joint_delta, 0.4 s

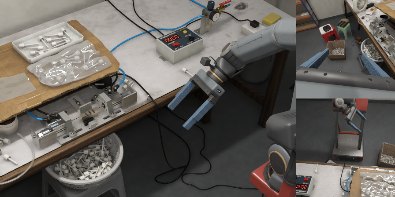R joints 10 -1 138 57 63 67, 442 140 229, 9 75 -66, 92 -31 -22, 128. Torso joints 536. Camera -429 994 1383, 58 -47 -67, -61 -79 3

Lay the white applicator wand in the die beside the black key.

R505512488492504482482
